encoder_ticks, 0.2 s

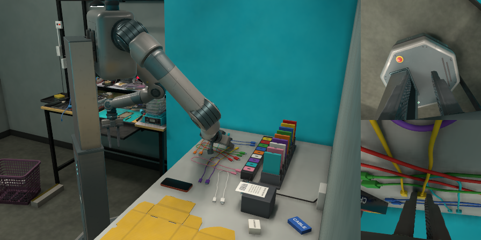R joints 36 40 -88 91 -28 -31 -88, 617 -162 838, 74 36 -56, -43 90 0, 16. L joints 40 -11 143 111 152 81 124, 85 328 736, -4 -23 -97, 99 -16 0, 40. Torso joints 940. Base. Camera -315 -1580 1605, 38 86 -35, 91 -41 0
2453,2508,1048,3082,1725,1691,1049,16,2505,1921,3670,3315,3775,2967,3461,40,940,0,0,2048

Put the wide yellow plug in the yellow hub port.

2474,2534,1035,3138,1756,1662,1026,0,2504,1921,3670,3315,3775,2967,3461,40,940,0,0,2048
